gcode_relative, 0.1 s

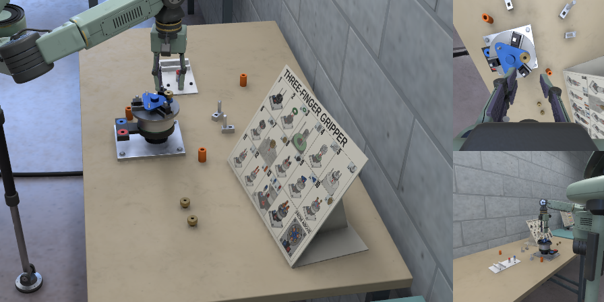R 680 -84 204, 0 0 -100, 100 4 0, 44. Base. Camera 923 -1683 1139, -5 81 -58, 100 8 3

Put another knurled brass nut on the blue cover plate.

G91 G1 X4.3 Y-14.8 Z-7.3 A0.1 B0.0 C7.6 S44.2
